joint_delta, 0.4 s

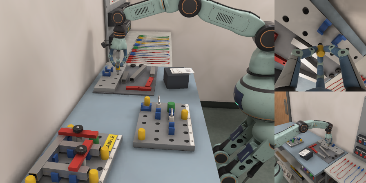R joints 8 57 43 2 68 71, 685 -89 932, 8 1 -100, 18 -98 0, 19, tips 0 -16 147, 16 9 146, -15 9 147. Torso joints 277. Base. Camera 425 1221 1370, 11 -91 -41, -99 -12 0

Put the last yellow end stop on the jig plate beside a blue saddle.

R461386647493465521485t500512494i485492492m515490491 B500500500
